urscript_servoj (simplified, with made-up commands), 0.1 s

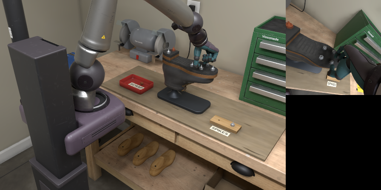R joints 45 18 22 109 11 19 -27, 520 -171 228, -1 0 -100, 99 -14 -1, 14, tips 17 26 106, 17 68 107, 7 44 67, -10 41 60, -22 41 53. Torso joints 774. Base. Camera -453 -669 727, 66 55 -51, 65 -76 1
servoj([0.7874, 0.3211, 0.3878, 1.9019, 0.1901, 0.3381, -0.4709])
rq_move(217)
set_thumb([0.017, 0.026, 0.106])
set_index([0.017, 0.068, 0.107])
set_middle([0.007, 0.044, 0.067])
set_ring([-0.010, 0.041, 0.060])
set_little([-0.022, 0.041, 0.053])
set_torso([0.774])
set_base([0.000, 0.000, 0.0000])

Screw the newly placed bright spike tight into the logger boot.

servoj([1.1090, 0.4765, 0.7101, 1.7744, 0.3043, 0.5728, -1.0656])
rq_move(216)
set_thumb([0.018, 0.027, 0.107])
set_middle([0.007, 0.044, 0.073])
set_ring([-0.010, 0.040, 0.063])
set_little([-0.021, 0.039, 0.058])
set_base([0.000, 0.000, -0.0002])
